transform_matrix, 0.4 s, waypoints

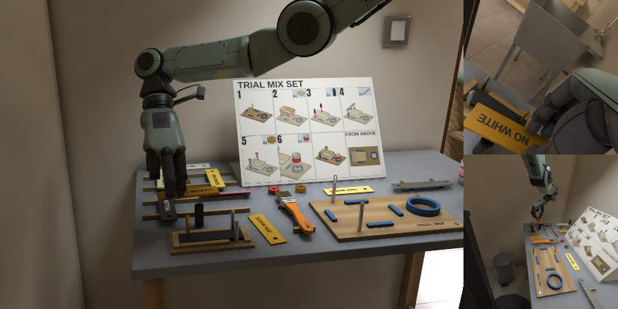R 296 521 106, -1 -3 -100, -100 0 1, 16, tips 18 37 149, 31 68 150, 8 75 149, -14 51 68. Base. Camera -542 558 472, 93 -17 -33, -18 -98 1
matrix: 0.005 -1.000 -0.006 0.296 -1.000 -0.005 -0.027 0.521 0.027 0.006 -1.000 0.106; gripper: 0.016; thumb: 0.018 0.037 0.149; index: 0.031 0.068 0.150; middle: 0.008 0.075 0.149; ring: -0.014 0.051 0.068
base: 0.000 0.000 0.000

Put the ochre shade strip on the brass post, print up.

matrix: -0.097 -0.995 -0.011 0.237 -0.995 0.097 -0.039 0.483 0.039 0.007 -0.999 0.092; gripper: 0.001; thumb: 0.020 0.047 0.146; index: 0.030 0.063 0.148; middle: 0.008 0.071 0.148; ring: -0.014 0.050 0.069
